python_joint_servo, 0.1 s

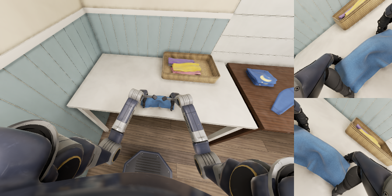R joints 23 18 -42 88 3 -65 20, 533 -120 15, 0 5 -100, 100 4 0, 96, tips 15 -12 123, 21 106 124, 4 106 126, -13 107 122, -28 104 102. L joints -13 15 -3 87 -6 -66 17, 530 84 15, -1 -7 -100, -100 2 0, 96, tips 15 12 123, 21 -106 124, 4 -106 125, -12 -107 122, -28 -104 102. Torso joints 612. Base. Head 8 55. Camera 105 10 662, 57 8 -82, 14 -99 0
right.servo_j([0.404, 0.314, -0.735, 1.542, 0.054, -1.140, 0.342])
right.gripper.move(0.096)
right.move_thumb(0.015, -0.012, 0.123)
right.move_index(0.021, 0.106, 0.124)
right.move_middle(0.004, 0.106, 0.126)
right.move_ring(-0.013, 0.107, 0.122)
right.move_little(-0.028, 0.104, 0.102)
left.servo_j([-0.224, 0.269, -0.061, 1.522, -0.097, -1.152, 0.299])
left.gripper.move(0.096)
left.move_thumb(0.015, 0.012, 0.123)
left.move_index(0.021, -0.106, 0.124)
left.move_middle(0.004, -0.106, 0.125)
left.move_ring(-0.012, -0.107, 0.122)
left.move_little(-0.028, -0.104, 0.102)
torso.move(0.612)
base.move(0.000, 0.000, 0.000)
head.move(0.139, 0.958)

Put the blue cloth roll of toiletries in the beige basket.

right.servo_j([0.401, 0.313, -0.735, 1.529, 0.052, -1.129, 0.344])
right.move_index(0.021, 0.105, 0.124)
right.move_ring(-0.013, 0.106, 0.122)
right.move_little(-0.028, 0.105, 0.102)
left.servo_j([-0.227, 0.267, -0.062, 1.508, -0.098, -1.140, 0.304])
left.move_index(0.021, -0.105, 0.125)
left.move_middle(0.004, -0.105, 0.125)
head.move(0.139, 0.957)
